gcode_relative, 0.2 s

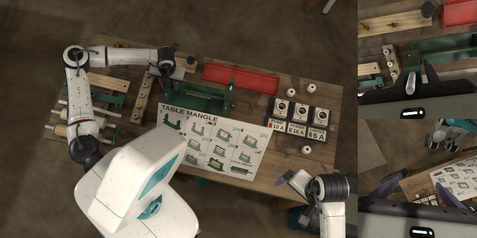R 393 -310 1150, 0 0 -100, 0 100 0, 128. L 463 321 877, 1 1 -100, 49 -87 0, 43. Base. Camera 94 -146 2214, 21 24 -95, 70 -71 -3

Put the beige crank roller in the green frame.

T2 G91 G1 X0.0 Y0.0 Z0.0 A0.0 B0.0 C0.0 S47.9
